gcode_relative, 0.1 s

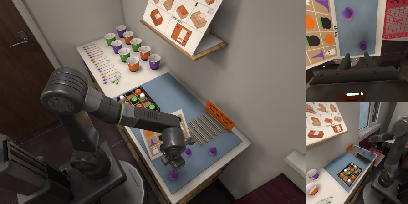R 366 -252 120, 0 1 -100, 0 -100 -1, 45. Base. Camera 184 -447 883, 31 55 -78, 84 -54 -4

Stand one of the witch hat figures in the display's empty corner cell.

G91 G1 X-1.4 Y-7.2 Z-4.5
